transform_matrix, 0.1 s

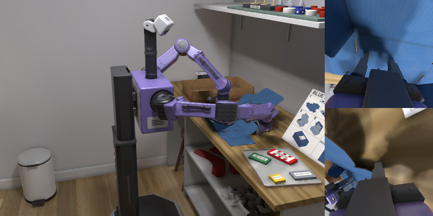R 604 -185 21, 18 56 -81, -1 -82 -57, 0. L 489 63 15, 0 0 -100, -2 -100 0, 56. Base. Camera -260 -1583 778, 21 91 -37, 97 -23 -1
right matrix: 0.983 -0.010 0.181 0.604 -0.111 -0.820 0.562 -0.185 0.143 -0.573 -0.807 0.021; gripper: 0.000
left matrix: 1.000 -0.023 0.001 0.489 -0.023 -1.000 0.001 0.063 0.001 -0.001 -1.000 0.015; gripper: 0.056
base: 0.000 0.000 0.000

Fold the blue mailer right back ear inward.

right matrix: 0.984 -0.007 0.179 0.593 -0.108 -0.819 0.563 -0.174 0.143 -0.573 -0.807 0.038
left matrix: 1.000 -0.025 -0.002 0.489 -0.025 -1.000 0.004 0.064 -0.002 -0.004 -1.000 0.009
base: 0.000 0.000 -0.001
